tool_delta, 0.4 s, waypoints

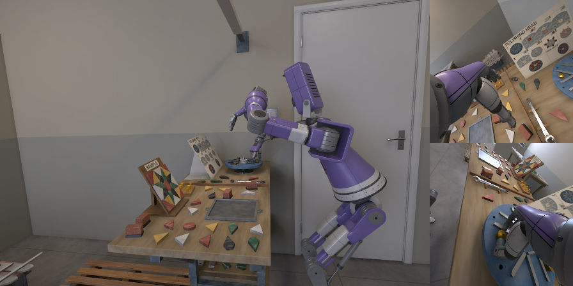R 283 407 1771, 1 100 1, -67 1 -74, 10, tips 18 29 106, 18 63 108, 7 45 63, -10 42 57. L 150 137 1474, 0 100 0, 98 0 -21, 96, tips 15 12 123, 21 -106 124, 4 -106 125, -13 -107 122. Base. Camera 480, -1 15 99, 100 5 0

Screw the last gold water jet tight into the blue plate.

R501498500499500588490t500510496i502488494m500500500r500500500 L500500500 B500500500
